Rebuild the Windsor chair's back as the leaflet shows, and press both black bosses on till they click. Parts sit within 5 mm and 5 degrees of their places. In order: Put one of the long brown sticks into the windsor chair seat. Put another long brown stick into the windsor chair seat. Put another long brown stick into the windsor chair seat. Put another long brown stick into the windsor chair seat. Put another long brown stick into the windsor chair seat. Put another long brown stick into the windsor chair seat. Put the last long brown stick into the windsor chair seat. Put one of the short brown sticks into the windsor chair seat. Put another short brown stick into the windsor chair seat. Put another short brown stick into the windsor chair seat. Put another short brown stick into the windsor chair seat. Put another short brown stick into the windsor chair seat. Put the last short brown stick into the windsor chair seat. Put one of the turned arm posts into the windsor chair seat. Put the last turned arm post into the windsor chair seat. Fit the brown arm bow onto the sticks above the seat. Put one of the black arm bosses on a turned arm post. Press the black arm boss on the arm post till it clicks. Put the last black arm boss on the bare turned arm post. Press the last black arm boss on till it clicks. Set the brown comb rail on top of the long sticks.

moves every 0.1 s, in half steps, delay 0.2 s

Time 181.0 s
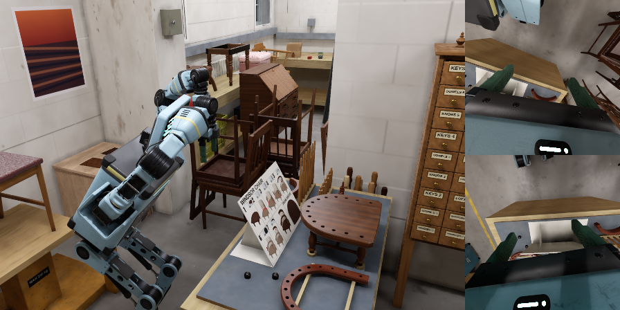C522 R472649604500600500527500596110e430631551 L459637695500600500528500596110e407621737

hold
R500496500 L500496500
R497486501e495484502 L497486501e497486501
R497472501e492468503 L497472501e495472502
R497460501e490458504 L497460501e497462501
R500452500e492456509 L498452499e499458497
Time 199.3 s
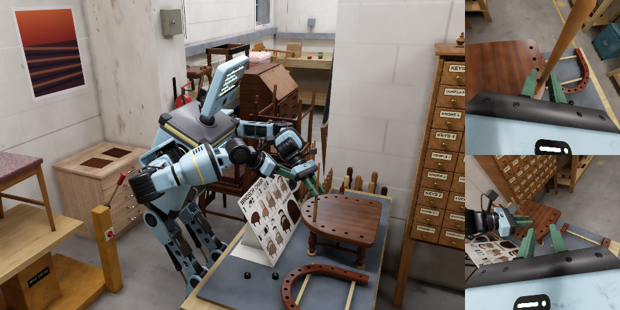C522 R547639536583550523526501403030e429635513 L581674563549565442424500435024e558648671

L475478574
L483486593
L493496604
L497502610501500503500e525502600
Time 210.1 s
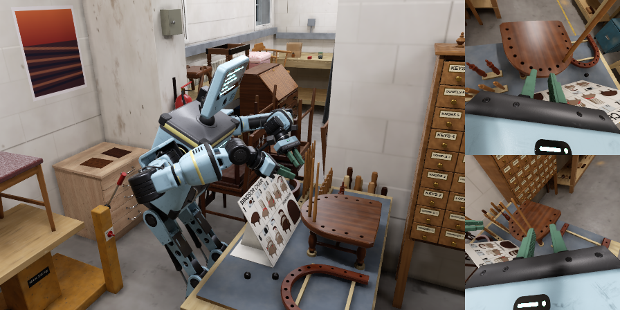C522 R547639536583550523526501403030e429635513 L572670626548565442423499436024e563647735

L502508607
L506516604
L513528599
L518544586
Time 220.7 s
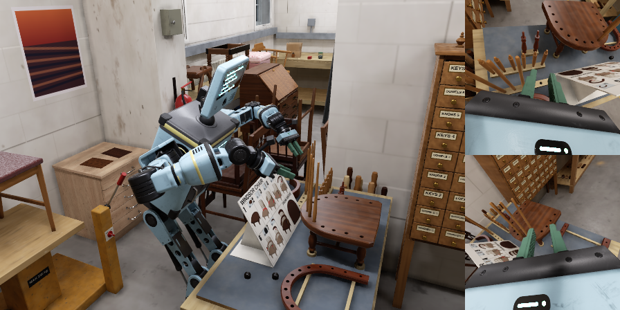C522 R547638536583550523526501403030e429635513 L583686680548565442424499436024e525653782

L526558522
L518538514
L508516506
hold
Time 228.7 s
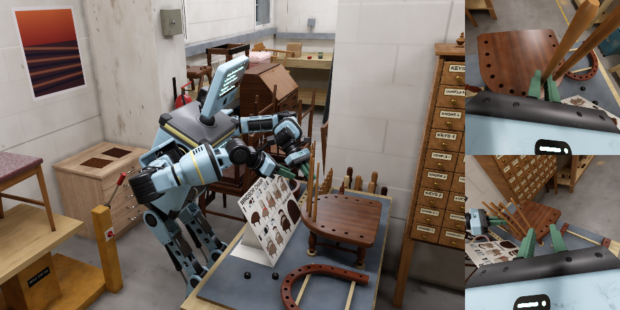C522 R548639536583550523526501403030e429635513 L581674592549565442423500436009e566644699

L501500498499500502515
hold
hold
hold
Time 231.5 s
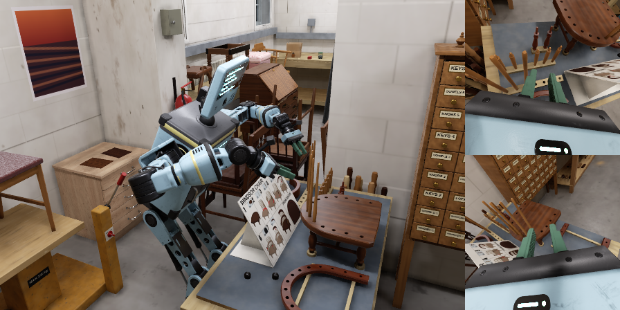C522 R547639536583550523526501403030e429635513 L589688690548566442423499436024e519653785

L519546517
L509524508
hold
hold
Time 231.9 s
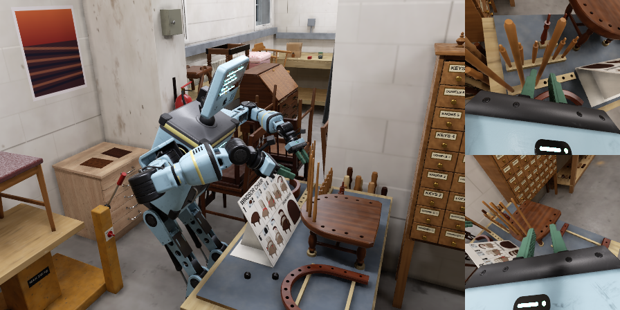C522 R547639536583550523526501403030e429635513 L594701696548566442423499436024e519653785

hold
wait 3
L510512487
L519522475498500499500
L522528473
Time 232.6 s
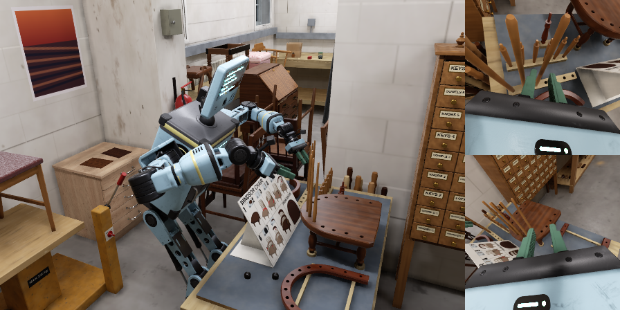C522 R547638536583550523526501403030e429635513 L594701695548566442424500436024e520654784

L521526476500498500500
L513514486
hold
L500500500
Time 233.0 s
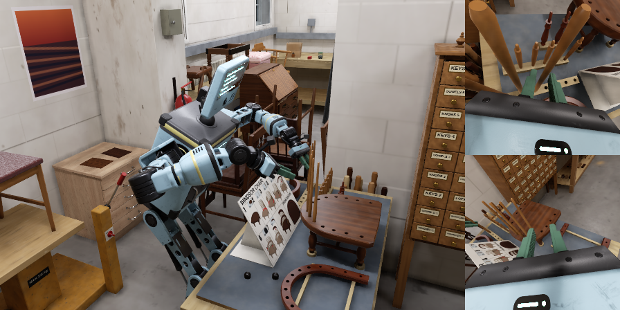C522 R548639536583550523526501403030e429635513 L599707690548566442424499435024e526655781

L500500500500500500476
hold
hold
hold
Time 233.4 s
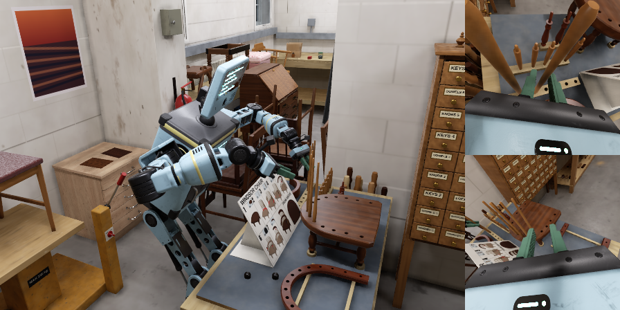C522 R547638536583550523526501403030e429635513 L599707690549566442424499435013e527656781

hold
hold
L500476500
L501452498
L500430494
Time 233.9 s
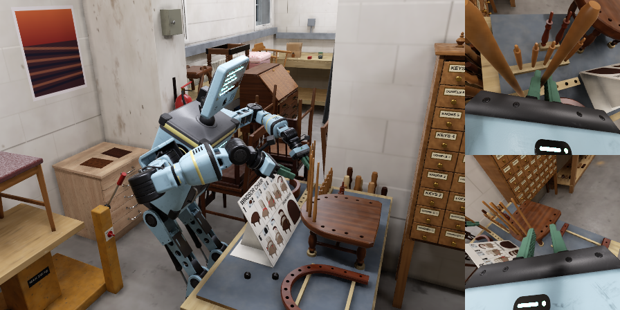C522 R548639536583550523526501403030e429635513 L599707690549566442424499435009e527656781

L502416486
L503408473501500498500
L506404461
L505406457
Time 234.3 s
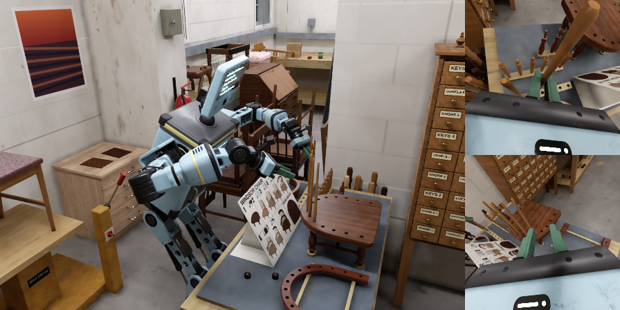C522 R547638536583550523526501403030e429635513 L600688686549565442424500435009e528654780

L504408454498502499500
L500420439
L493436423e559476447
L486462409e562480435
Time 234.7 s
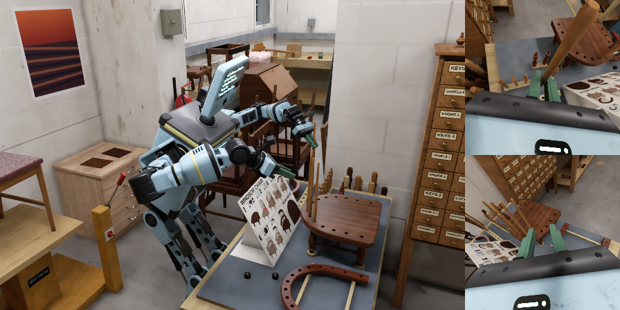C522 R547639536583550523526501403030e429635513 L601670677549565441423499436009e535652775

L481482401e561484428
L478494397
L478494397
L480500398
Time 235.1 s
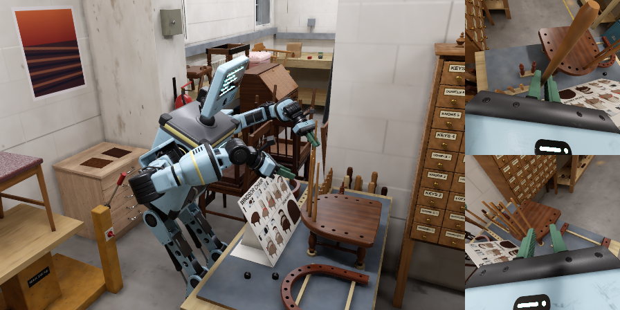C522 R547638536583550523526500403030e429635513 L597662654549565441423499436009e552648757

L479496396e544482406
L478494397
L478494397
L477496399
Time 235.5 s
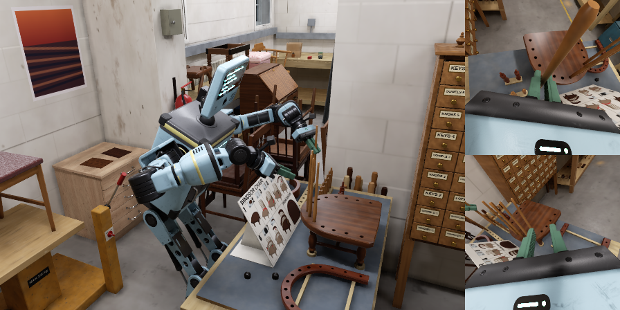C522 R548639536583550523526501403030e429635513 L594662633548565441423499436009e560646742

L477498399
L480504409e510488411
L481512422
L487520444
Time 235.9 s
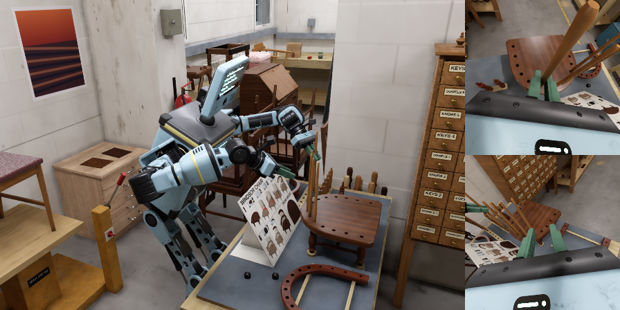C522 R548638536583550523526501403030e429635513 L589662609548565442423499436009e566643716

L491528464
L497518481
hold
hold
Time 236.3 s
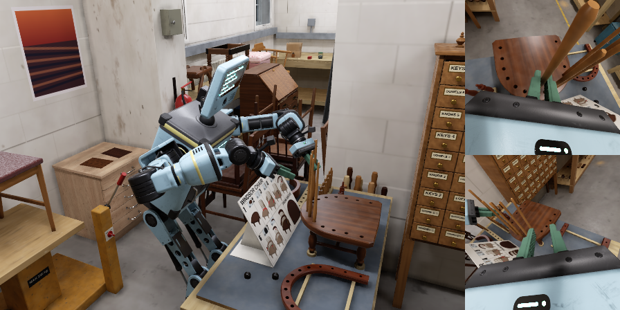C522 R548639536583550523526501403030e429635513 L587666600548565441423499436009e567644708

L499500502
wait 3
L500502500
L502506501502498501500
L502510501
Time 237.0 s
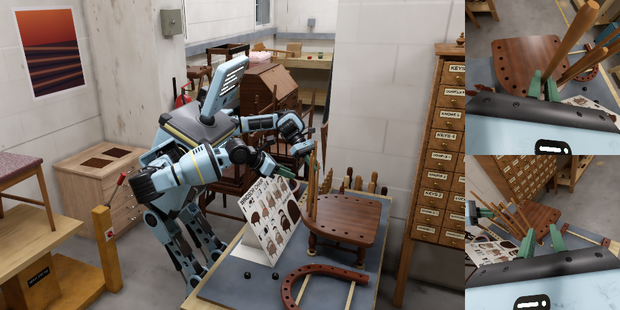C522 R547638536583550523526501403030e429635513 L587666600548565441423499436009e567644707

L501510498
L498510499
L500508500
L500508500
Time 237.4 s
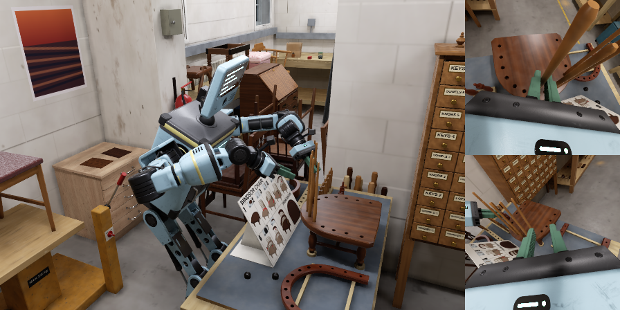C522 R547639536583550523526501403030e429635513 L587669600549566442424499435009e567645707

L500510500
L500510500
L500510500
L500510500
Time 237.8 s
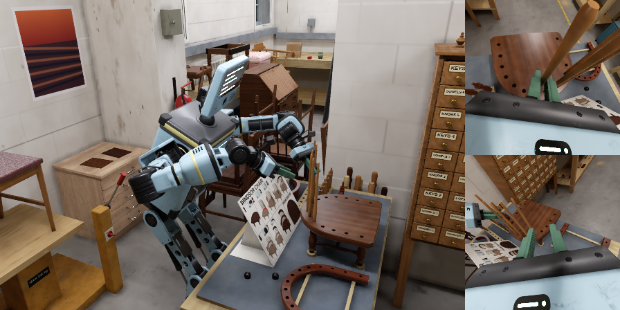C522 R547639536583550523526501403030e429635513 L587671600549566442424500435009e567646707

L500510500
L500510500
L500510500
L500506500
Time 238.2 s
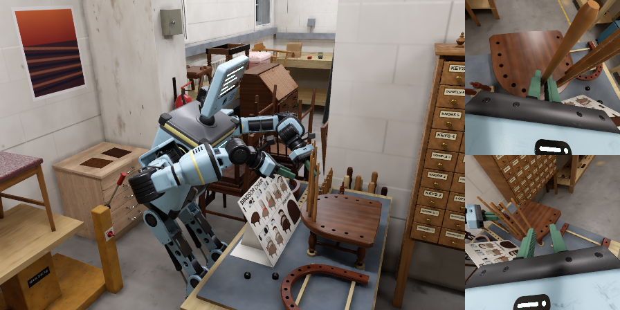C522 R547639536583550523526501403030e429635513 L587673600549566442424500435009e567647707

hold
L500502500
hold
hold
L500502500500500500515
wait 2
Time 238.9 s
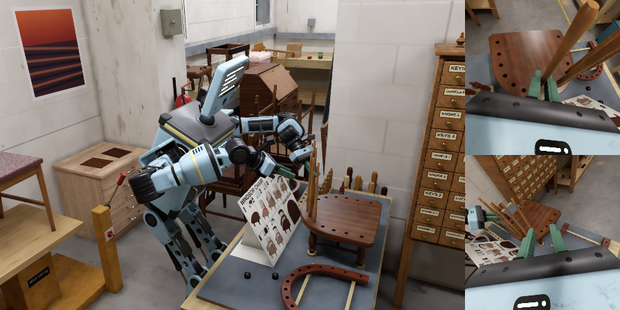C522 R547638536583550523526501403030e429635513 L587674600549565442424500435009e567648707

hold
L492492509
L481482525
L477476549
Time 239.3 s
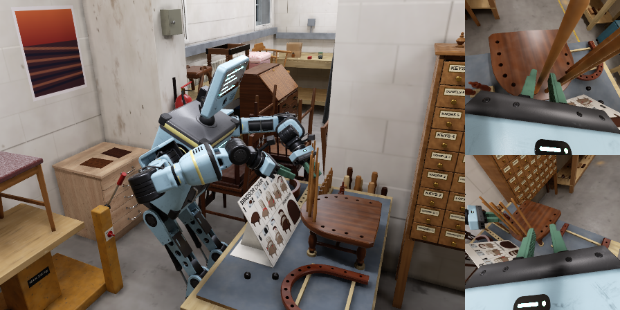C522 R547639536583550523526501403030e429635513 L587674600549565442424500435024e567648707

L479478576e496482572
L488488595
L499496604
L507502607
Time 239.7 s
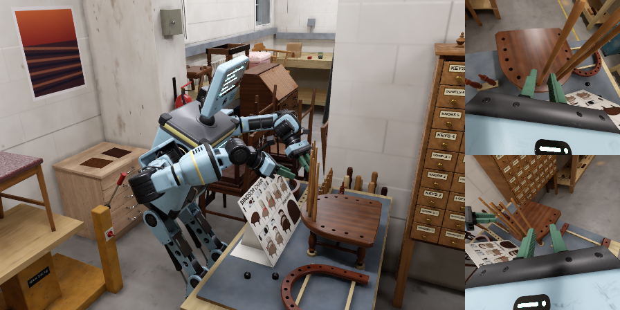C522 R547639536583550523526501403030e429635513 L582670610549565442424500435024e567646717

L508502610
L506504609e455508611
L506502609e444502611
L506502609
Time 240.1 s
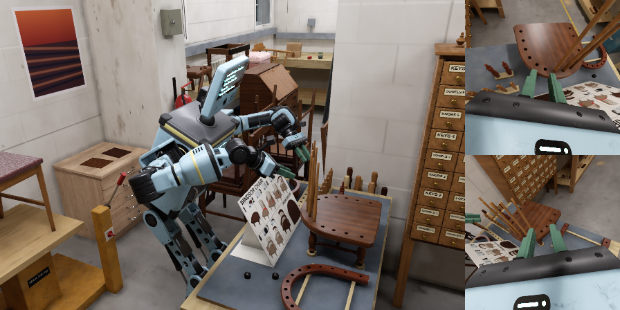C522 R548638536583550523526501403030e429635513 L583669637549565442424500435024e558648747

L508502610
L508504610502500501500
L507502607
L508506605
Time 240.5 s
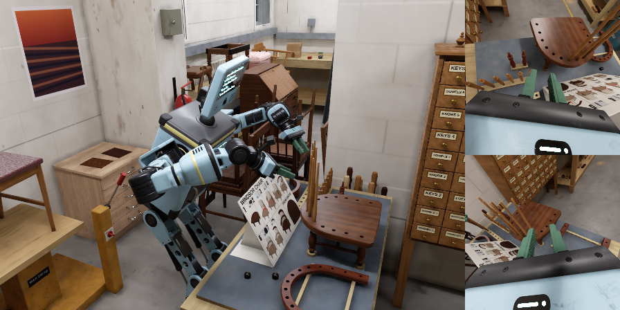C522 R547639536583550523526501403030e429635513 L584669658549565442424500435024e547650764

L512512605
L519526599
L524544586
L530560569
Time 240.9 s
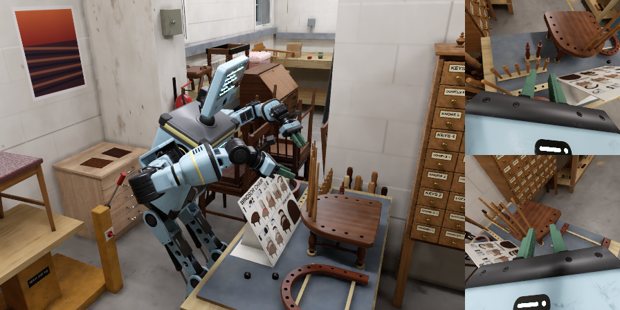C522 R547638536583550523526501403030e429635513 L585671682549565442424500435024e526651781

L536572554
L539580542499502502500e489506506
L537584535e500510500
L534574527
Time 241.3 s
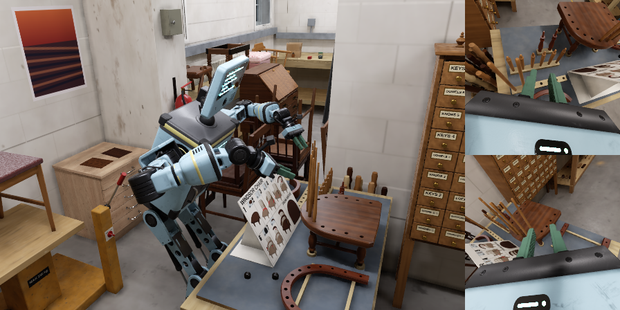C522 R547638536583550523526501403030e429635513 L592685699549566442424500435024e513652787

L526560522
L516536513
L508516508
hold
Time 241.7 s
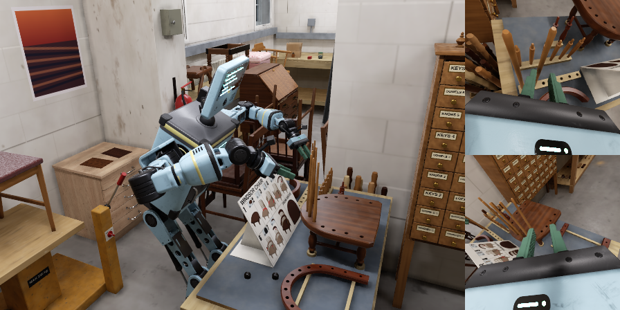C522 R548638536583550523526501403030e429635513 L598699705548566442423499436024e514653787

L500500500
hold
hold
hold
hold
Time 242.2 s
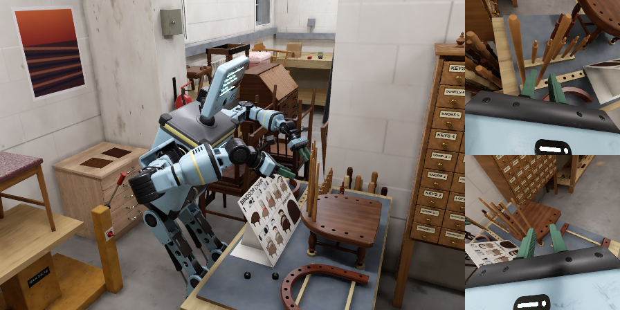C522 R547639536583550523526501403030e430635513 L599701706548566442423499436024e515653787

L510512487
L519524475500498500500
L521528470
L520524474
L511514485
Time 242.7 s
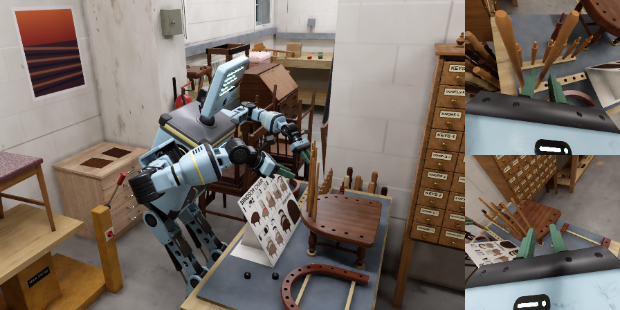C522 R547639536583550523526501403030e429635513 L602705702549566442424499435024e518654785

hold
L500500500
L500500500500500500476
hold
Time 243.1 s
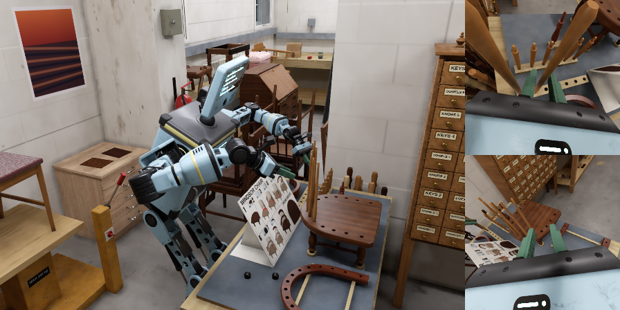C522 R547638536583550523526501403030e430635513 L604707699549566442424500435024e523655783

L500500500
hold
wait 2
L500476500
L501450498
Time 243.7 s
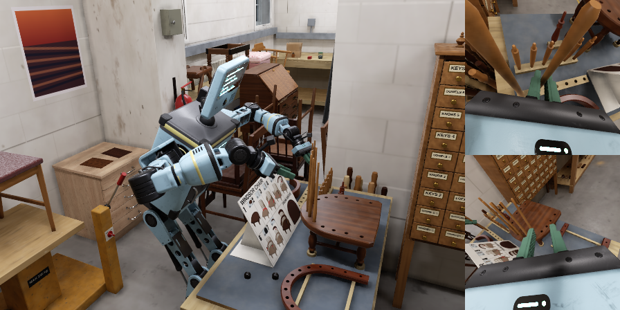C522 R547638536583550523526501403030e430635513 L604707699549566443424500435009e523655783

L501428492
L503414484
L503404473501500498500
L504402465
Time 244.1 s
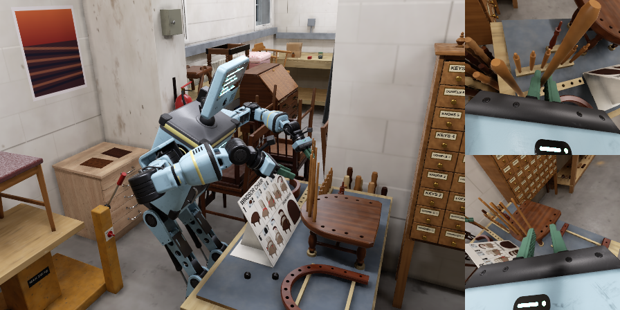C522 R547638536583550523526501403030e429635513 L604695698549566442424499435009e523654783

L505402458
L503406451e550486469
L499422436e556482461
L494442417e562480450
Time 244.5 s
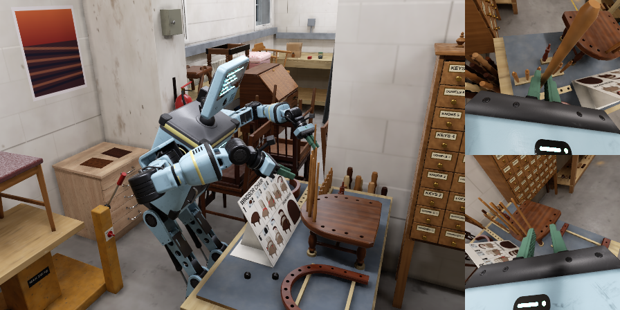C522 R547638536583550523526501403030e429635513 L605674690549566442424500435009e531652778

L489470402e565480443
L485486396
L483494395
L483496395
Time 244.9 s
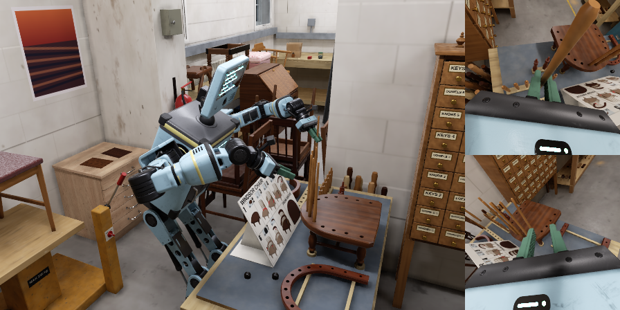C522 R548639536583551523526501403030e430635513 L604663671549566443424500435009e545648766

L484498393
L484498393
L484496393e543482414
L484496393e537478407
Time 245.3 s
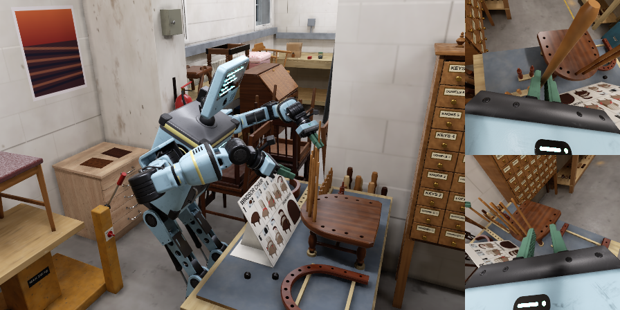C522 R547638536583550523526500403030e430635513 L601662647549566442424499435009e557645748

L483496395e532486405
L483498395e524486406
L483504406
L486512420
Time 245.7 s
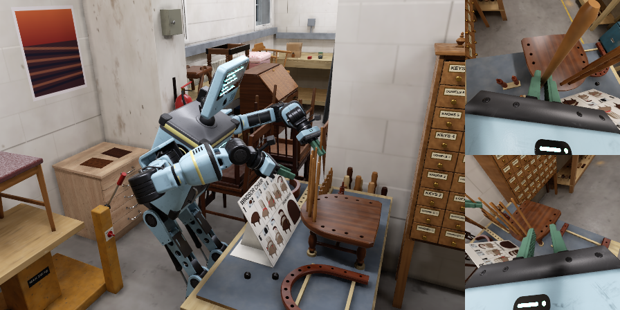C522 R547639536583550523526501403030e429635513 L597662624548566442424499435009e564641727

L490522441
L492526462
L494518482
L498506495
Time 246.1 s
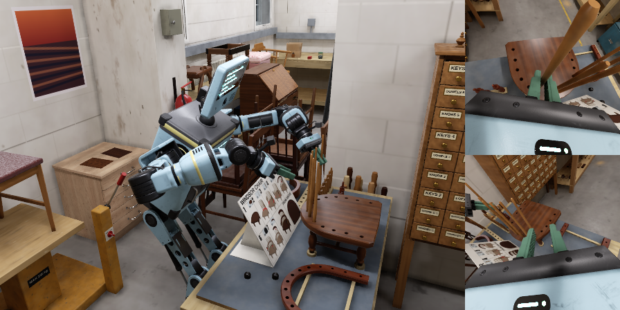C522 R547639536583550523526501403030e429635513 L595665608549566443424500435009e566642714

hold
hold
hold
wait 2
L502502501
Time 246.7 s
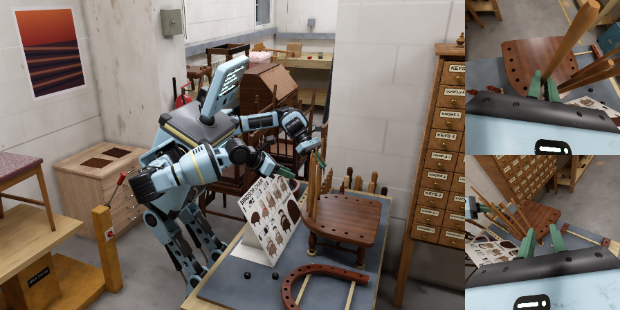C522 R547638536583550523526501403030e429635513 L595667606549566442424500435009e566643714

L502506501499502502500
L502508501
L500508500
L500510500
L500510500
